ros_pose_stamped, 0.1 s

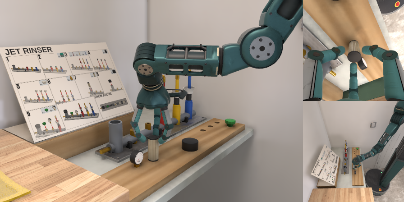R 397 275 72, -1 0 -100, -73 68 1, 44, tips 0 -30 152, 26 15 152, -26 15 152. Base. Camera -284 673 382, 84 -48 -25, -50 -87 0
pose: {position: {x: 0.3973, y: 0.2749, z: 0.0721}, orientation: {x: 0.400, y: -0.917, z: -0.002, w: 0.002}}
gripper: {position: 0.0438}
thumb: {thumb_x: 0.0000, thumb_y: -0.0300, thumb_z: 0.1522}
index: {index_x: 0.0262, index_y: 0.0152, index_z: 0.1521}
middle: {middle_x: -0.0262, middle_y: 0.0151, middle_z: 0.1524}
base: {forward: 0.0000, left: 0.0000, turn_left: 0.000}

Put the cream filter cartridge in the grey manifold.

pose: {position: {x: 0.3969, y: 0.2748, z: 0.0723}, orientation: {x: 0.400, y: -0.917, z: -0.002, w: 0.002}}
gripper: {position: 0.0412}
thumb: {thumb_x: 0.0000, thumb_y: -0.0280, thumb_z: 0.1522}
index: {index_x: 0.0242, index_y: 0.0142, index_z: 0.1521}
middle: {middle_x: -0.0242, middle_y: 0.0141, middle_z: 0.1524}
base: {forward: 0.0001, left: 0.0000, turn_left: 0.000}
